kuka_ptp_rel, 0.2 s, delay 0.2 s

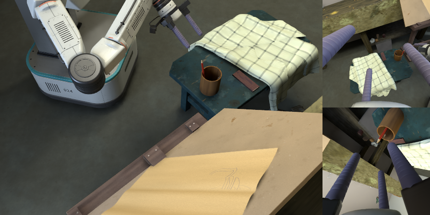R joints 65 48 111 132 -23 136 131, 595 -198 598, 70 -29 -65, -57 32 -75, 70. L joints 139 61 59 124 80 23 26, 624 82 858, 66 -68 -31, -71 -70 2, 116. Torso joints 326. Camera 723 -1061 1463, -15 53 -83, 97 25 -2

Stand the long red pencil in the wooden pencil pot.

END
